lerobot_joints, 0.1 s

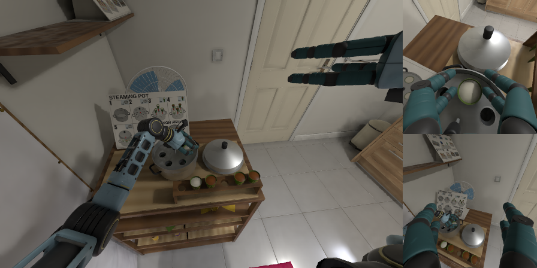R joints 30 67 40 142 -90 91 -57, 369 -280 564, 91 30 -29, 30 -95 -3, 112, tips 19 -66 131, 19 66 131, -19 66 131, -19 -66 131. L joints 44 -2 -28 65 47 -75 46, 599 -52 144, 22 -62 -76, -95 -32 -1, 48, tips 18 32 131, 19 -32 131, -19 -32 131, -19 31 131. Torso joints 801. Base. Camera 135 -17 651, 71 -13 -69, -18 -98 0
{"right_j1.pos": 30.1, "right_j2.pos": 66.7, "right_j3.pos": 40.4, "right_j4.pos": 142.4, "right_j5.pos": -89.9, "right_j6.pos": 90.6, "right_j7.pos": -56.9, "right_grip.pos": 100, "right_thumb_x.pos": 18.6, "right_thumb_y.pos": -65.9, "right_thumb_z.pos": 131.1, "right_index_x.pos": 18.6, "right_index_y.pos": 65.7, "right_index_z.pos": 131.2, "right_middle_x.pos": -18.6, "right_middle_y.pos": 65.7, "right_middle_z.pos": 131.2, "right_ring_x.pos": -18.6, "right_ring_y.pos": -65.7, "right_ring_z.pos": 131.2, "left_j1.pos": 44.3, "left_j2.pos": -1.6, "left_j3.pos": -28.2, "left_j4.pos": 65.4, "left_j5.pos": 46.6, "left_j6.pos": -75.3, "left_j7.pos": 46.2, "left_grip.pos": 43, "left_thumb_x.pos": 18.4, "left_thumb_y.pos": 32.3, "left_thumb_z.pos": 130.6, "left_index_x.pos": 18.6, "left_index_y.pos": -32.1, "left_index_z.pos": 131.0, "left_middle_x.pos": -18.6, "left_middle_y.pos": -31.6, "left_middle_z.pos": 130.8, "left_ring_x.pos": -18.6, "left_ring_y.pos": 31.5, "left_ring_z.pos": 130.7, "t1.pos": 801.1, "forward.pos": 0.0, "left.pos": 0.0, "turn_left.pos": 0.0}

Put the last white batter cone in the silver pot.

{"right_j1.pos": 30.1, "right_j2.pos": 66.7, "right_j3.pos": 40.4, "right_j4.pos": 142.4, "right_j5.pos": -89.9, "right_j6.pos": 90.6, "right_j7.pos": -56.9, "right_grip.pos": 100, "right_thumb_x.pos": 18.6, "right_thumb_y.pos": -65.8, "right_thumb_z.pos": 131.2, "right_index_x.pos": 18.6, "right_index_y.pos": 65.7, "right_index_z.pos": 131.2, "right_middle_x.pos": -18.6, "right_middle_y.pos": 65.7, "right_middle_z.pos": 131.2, "right_ring_x.pos": -18.6, "right_ring_y.pos": -65.7, "right_ring_z.pos": 131.2, "left_j1.pos": 44.8, "left_j2.pos": -1.2, "left_j3.pos": -28.0, "left_j4.pos": 69.5, "left_j5.pos": 46.1, "left_j6.pos": -78.4, "left_j7.pos": 49.7, "left_grip.pos": 43, "left_thumb_x.pos": 18.4, "left_thumb_y.pos": 32.6, "left_thumb_z.pos": 130.6, "left_index_x.pos": 18.6, "left_index_y.pos": -32.5, "left_index_z.pos": 131.0, "left_middle_x.pos": -18.6, "left_middle_y.pos": -31.6, "left_middle_z.pos": 130.9, "left_ring_x.pos": -18.6, "left_ring_y.pos": 31.9, "left_ring_z.pos": 130.8, "t1.pos": 801.2, "forward.pos": 0.0, "left.pos": 0.1, "turn_left.pos": 0.0}
